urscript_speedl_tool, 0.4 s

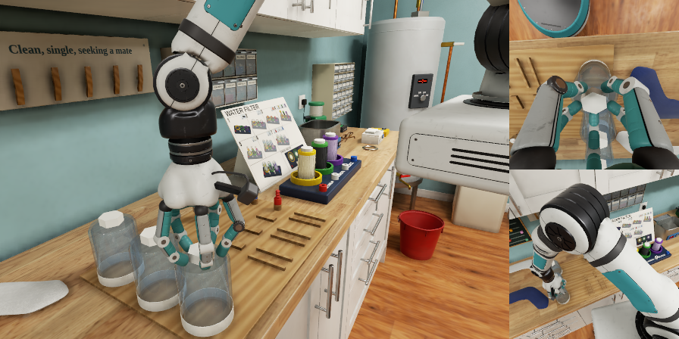R -91 276 417, 0 100 0, -100 0 -1, 45, tips 0 -30 146, 29 -9 147, 18 25 147, -18 25 147, -28 -9 147. Base. Camera 416, -1 33 94, 100 3 0

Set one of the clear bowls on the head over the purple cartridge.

speedl(in_tool([0.000, 0.000, 0.000, 0.00, 0.00, 0.00]), a=5)
rq_move(219)
set_thumb([0.000, 0.027, -0.009])
set_index([-0.039, 0.013, -0.016])
set_middle([-0.025, -0.034, -0.015])
set_ring([0.024, -0.033, -0.016])
set_little([0.039, 0.013, -0.018])
set_base([0.000, 0.000, 0.000])
